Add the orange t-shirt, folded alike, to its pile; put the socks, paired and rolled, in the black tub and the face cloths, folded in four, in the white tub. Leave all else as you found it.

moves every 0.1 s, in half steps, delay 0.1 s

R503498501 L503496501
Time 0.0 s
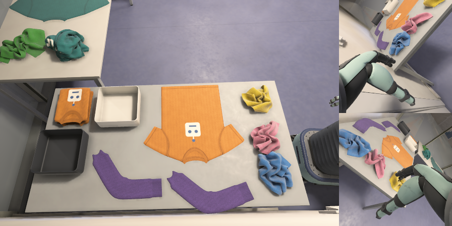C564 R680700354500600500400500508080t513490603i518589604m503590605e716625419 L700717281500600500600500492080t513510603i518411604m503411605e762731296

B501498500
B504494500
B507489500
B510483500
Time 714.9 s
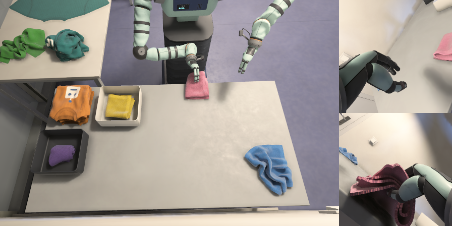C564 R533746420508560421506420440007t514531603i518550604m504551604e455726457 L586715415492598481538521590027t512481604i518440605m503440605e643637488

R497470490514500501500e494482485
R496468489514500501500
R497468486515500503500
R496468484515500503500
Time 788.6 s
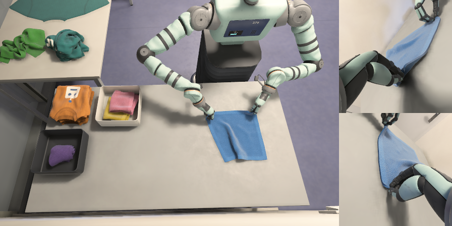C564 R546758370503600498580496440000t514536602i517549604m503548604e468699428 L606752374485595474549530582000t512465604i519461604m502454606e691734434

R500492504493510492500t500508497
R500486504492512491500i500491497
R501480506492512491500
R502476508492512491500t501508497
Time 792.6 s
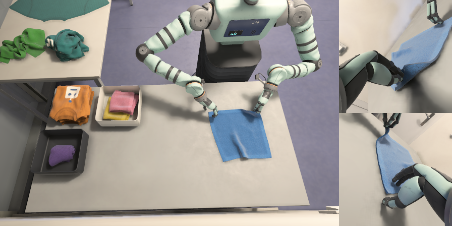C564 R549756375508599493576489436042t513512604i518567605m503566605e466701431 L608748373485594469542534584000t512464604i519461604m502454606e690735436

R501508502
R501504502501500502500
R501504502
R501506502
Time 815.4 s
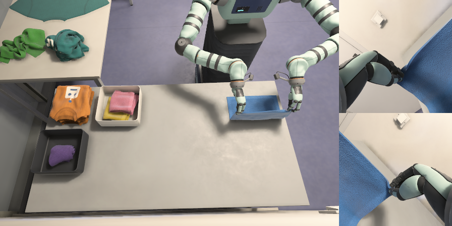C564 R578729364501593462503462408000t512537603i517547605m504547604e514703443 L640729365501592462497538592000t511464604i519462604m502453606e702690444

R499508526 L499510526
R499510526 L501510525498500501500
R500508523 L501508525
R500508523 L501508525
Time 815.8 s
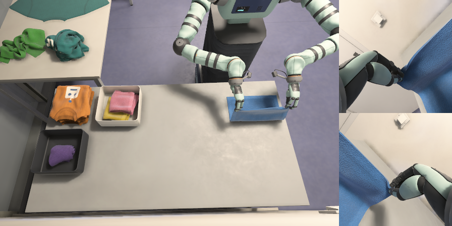C564 R578732369502592461503461408000t512537603i517547605m504547604e512705446 L640732371501592461497539592000t511464604i519462604m502453606e704692446

R498510524 L498510524499500498500
R499510526498500501500 L498510524
R499510526 L499510526
R498508524 L501508525
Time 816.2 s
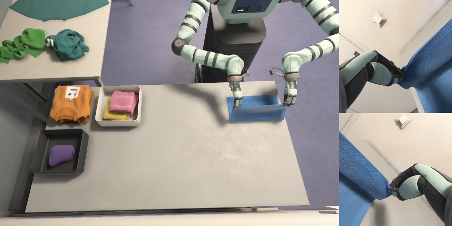C564 R578734373501592460503460408000t512537603i517547605m504547604e510708447 L639734375502592460497540592000t511464604i519462604m502453606e705694447

R498510524 L501510525498500501500
R500510523 L500510523
R500512523498500501500 L500510523
R500512523e494508506 L500512523
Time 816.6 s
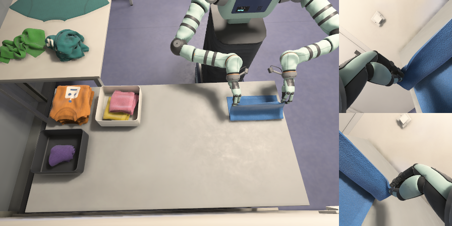C564 R577737379501591460503460409000t512537603i517547605m504547604e508711450 L639737380501592460497540591000t511464604i519462604m502453606e707698450

R500512523e494506506 L500512523e504506502
R500512523e496510509 L500512523
R500512523e497510511 L500512523
R500514523e496512509 L500514523
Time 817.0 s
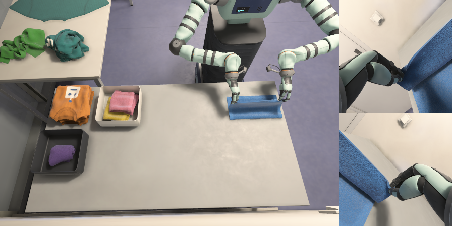C564 R577741383501591459503459409000t512537603i517547605m504547604e507713452 L639741385501591460497540591000t511464604i519462604m502453606e708699451

R500514523e496512509 L500514523
R499514522e496512509 L500516521
R498516520e497510511 L500516521
R499516519e499510510 L499514522
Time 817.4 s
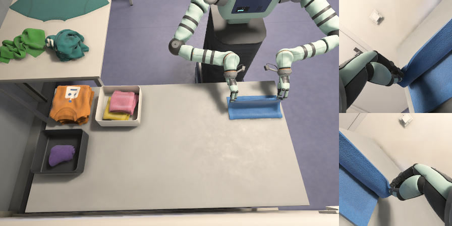C564 R577745388501591459503459409000t512537603i517547605m504547604e506716455 L639745390501592460497540591000t511464604i519462604m502453606e709702453

R501508513e500506504 L499506514
L500502504
hold
R498496501
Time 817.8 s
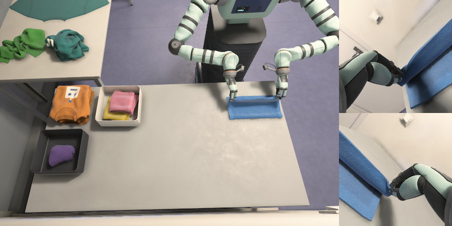C564 R577746389501591459503459409000t512537603i517547605m504547604e506717456 L639746391501592460497540591000t511464604i519462604m502453606e709704453

hold
hold
R501502509 L501502511
R502508515499502498500 L503508517497500499500
R503510517497500499500 L503510517
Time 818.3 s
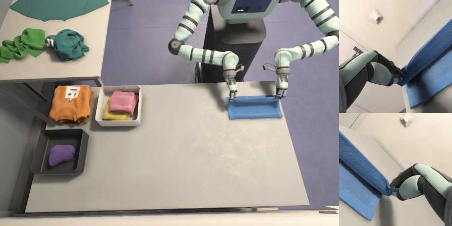C564 R577747390501591459503459409000t512537603i517547605m504547604e506717456 L639747392501592460497540592000t511464604i519462604m502453606e709704453

R503510517 L502512515
R502512515 L502510515498500501500
R502512512 L503510514
R502512512497500499500 L502512512497500499500
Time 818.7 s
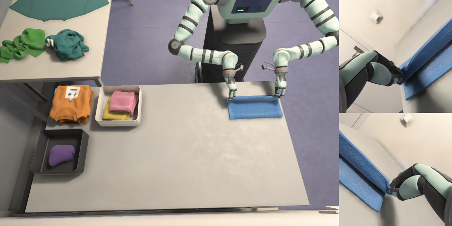C564 R578750393501591458503458409000t512537603i517547605m504547604e506720459 L640750395501591458497542591000t511464604i519462604m502453606e710707456

R501512513496500500500 L501514511497500499500
R501514511 L503514510497500499500
R501514511497502499500 L503514510497500499500
R501510511497502499500 L501510511496500500500
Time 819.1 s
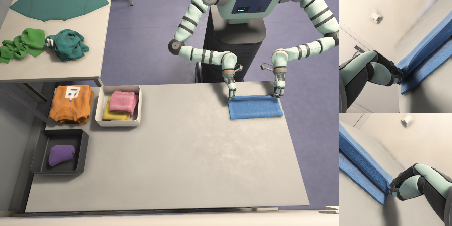C564 R578754395501590456503456410000t512537603i517547605m504547604e506723461 L640754397502590456498544590000t511464604i519462604m502453606e710710458

R501506509496500500500 L501506509
hold
hold
hold
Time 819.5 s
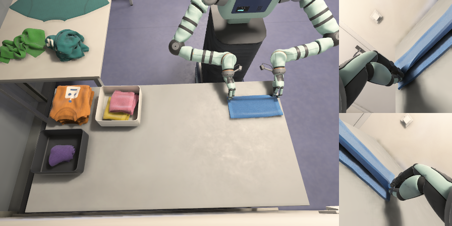C564 R579755397501589454503454411000t512537603i517547605m504547604e506724462 L640755398501589455498545589000t511464604i519462604m502453606e710711458

R501498502
hold
R500498504t501507497i500493497m500498499 L500496504t503489496i498503498m501505497
R499496505t501498500i500499499m500501500 L501496506t502497499i499498500m501503498
R499496505t500490501i500505500m500505501e497494495 L501496506t501508500i499489501m501495499
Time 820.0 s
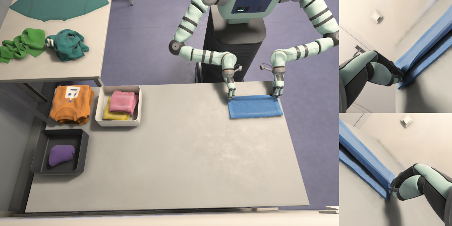C564 R579755397501589454503454411000t512536603i518547605m504548604e506724462 L640755399501589455498545589000t511464604i518460604m502453606e710711459

R500498507t500491502i500504501m500503501 L500496507t501504500i500493501m501501499e500496496
Rt501487502i500509501m500507501 Lt502510500i499487501m501496499
R500496504t500494501i500504500m500503500 L500496504t501504500i499491501m501500499
R500494507t500492500i500507500m500507500 L501496509t500508500i499485500m501494498
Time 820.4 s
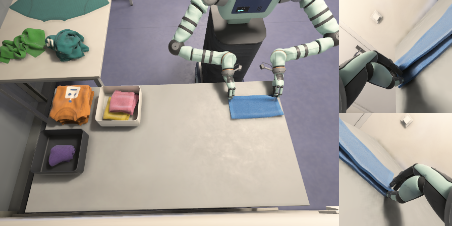C564 R579755398501589454503454411017t513524605i517554606m504554605e506724462 L640755399501589455498545589010t513472604i518451604m503447606e711711458

R499494510t500499500i500501500m500501500 L499496510t500503500i499489500m501498498
R499494514503500501500t500495500i500505500m500506500 L501496513t500507500i499484500m501494498
R499494519504500500500t500499500i500501500m500502500 L501494518503500501500m500498499
R500492523504500500500t500495500i500505500m500506500 L501490522504500500500t500508500i499484500m500496498
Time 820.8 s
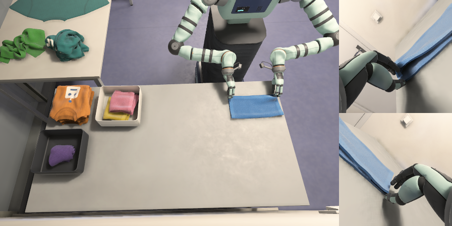C564 R578755401501590456503456410025t513521605i517558605m504558605e505724463 L641755402501590456497544590026t513477604i517440604m503436605e711711459

R499490526504500500500t500499500i500501500m500501500 L501490525504500500500
R498490524504500500500t500495500i500505500m500504500 L500490523504500500500t500505500i499487500m501500498
R497488518505500501500 L499488519507500500500i500491501m501503499
R495486512508496502500 L501484513509502499500i500494501m501504499
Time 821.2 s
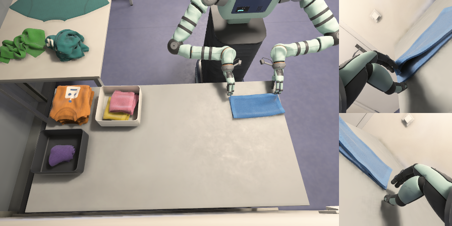C564 R578753405501591459503459409032t512517605i517562605m504562605e504725464 L641753407501591460498540591040t513483604i517429604m503432604e713711461

R495482507510494501500 L501482509512506500500i500498501m501505500e508472493
R496478505512494500500 L501480506512508500500i500501501m501505501e508466491
R495476503514494501500 L500476504512508500500i500504501m501504501
R493474504513492502500e487468485 L500474504513506499500i500505500
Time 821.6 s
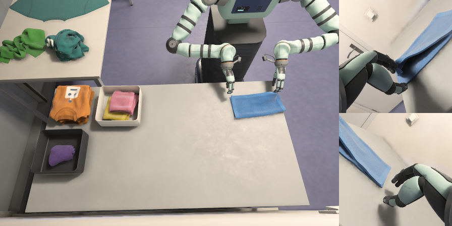C564 R577749407502595468507468406035t512516605i518563605m504563605e502721463 L641749408499595468502532595038t513484604i518429606m504437605e715705459

R493470504512492500500e485464486 L500470504513506499500i500505500
R490466503513492502500 L500466504513508499500i500505500m500501500
R490464503513492502500 L500464504513508499500i500506500
R489462501513494502500 L501462502512506500500i500506500m500499501
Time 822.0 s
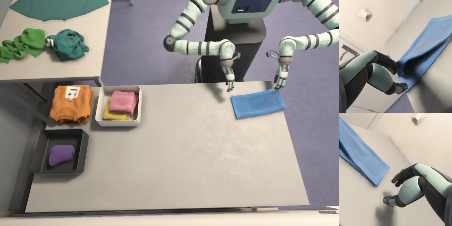C564 R575743407503597477514477404035t512515605i518563605m504563605e499713460 L641743409499597478508522597035t513484604i518434606m504440605e717697458

R488464500512494500500 L500462500512506500500m499498501
R494476501507496500500 L501476502i499504500m499497501
L499490503502502499500i499504499m499496500
R501496502
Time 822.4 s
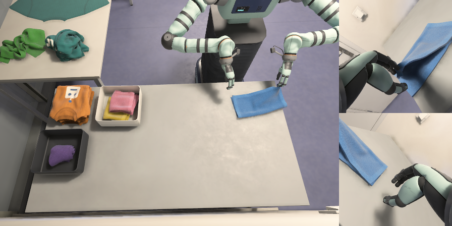C564 R573738407503598483517483403035t512515605i518563605m504563605e497709459 L641738409498599483511517598033t513484604i518437606m503439605e717693457

Lm500497500
hold
Li500499500
hold
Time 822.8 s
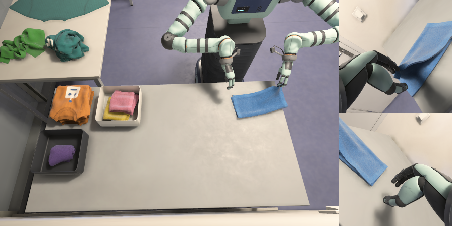C564 R574738407503598483516483403035t512515605i518563605m504563605e497709458 L641738409498599483511517598034t513484604i517439605m503435605e717693457

Li500498500m500501500
Li500498500
hold
Li500498500
Lm501501500
